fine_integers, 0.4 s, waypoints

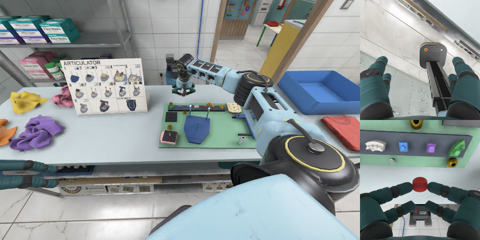R 628 -401 89, 25 -15 -96, 51 86 0, 21, tips 19 -18 109, 19 19 109, -19 16 108, -19 -16 109. L 350 216 275, 0 0 -100, 0 -100 0, 112, tips 19 66 131, 19 -66 131, -19 -66 131, -19 66 131. Base. Head -33 50. Camera 119 -43 574, 54 -35 -76, -55 -84 0
62837,-40148,8891,7597,27481,-1079,2056,1857,-1810,10886,1857,1866,10895,-1857,1616,10850,-1857,-1637,10858,35006,21646,27478,31409,17,-46,11170,1858,6610,13104,1857,-6607,13105,-1857,-6607,13105,-1857,6614,13101,0,0,0,-5803,8677

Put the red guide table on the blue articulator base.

59291,-38444,14390,6387,27808,-930,1798,1857,-1670,10893,1857,1741,10878,-1857,1606,10858,-1857,-1628,10868,35013,21658,27474,31407,15,-23,11170,1858,6610,13104,1857,-6607,13105,-1857,-6607,13105,-1857,6614,13101,2,7,2,-5800,8678
